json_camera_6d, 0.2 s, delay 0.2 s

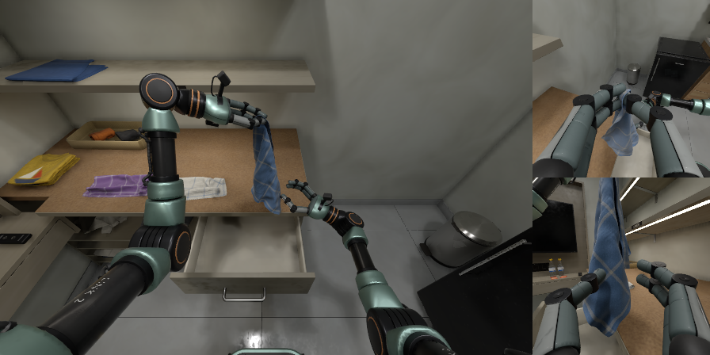R 77 48 703, -87 -49 11, 44 -66 61, 43, tips 0 -31 146, 12 30 147, -12 29 147. L -17 -152 529, 87 7 49, 31 69 -65, 0, tips 0 5 146, 12 -2 147, -12 -2 147. Base. Head 0 45. Camera 1490, 0 -70 -71
{"right": {"position": [0.077, 0.048, 0.703], "rotation": [0.227, -0.575, -0.786, 0.443, -0.658, 0.609], "gripper": 0.043, "thumb": [0.000, -0.031, 0.146], "index": [0.012, 0.030, 0.147], "middle": [-0.012, 0.029, 0.147]}, "left": {"position": [-0.017, -0.152, 0.529], "rotation": [0.387, -0.718, -0.578, 0.311, 0.692, -0.651], "gripper": 0.000, "thumb": [0.000, 0.005, 0.146], "index": [0.012, -0.002, 0.147], "middle": [-0.012, -0.002, 0.147]}, "base": [0.000, 0.000, 0.000], "head": [0.002, 0.787]}

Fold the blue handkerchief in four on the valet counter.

{"right": {"position": [0.072, 0.043, 0.709], "rotation": [0.285, -0.517, -0.807, 0.536, -0.613, 0.581], "gripper": 0.044, "thumb": [0.000, -0.031, 0.146], "index": [0.012, 0.030, 0.147], "middle": [-0.012, 0.030, 0.147]}, "left": {"position": [-0.013, -0.171, 0.526], "rotation": [0.366, -0.742, -0.562, 0.377, 0.670, -0.639], "gripper": 0.000, "thumb": [0.000, -0.024, 0.129], "index": [0.012, 0.017, 0.136], "middle": [-0.012, 0.019, 0.135]}, "base": [0.000, 0.000, 0.000], "head": [0.002, 0.788]}
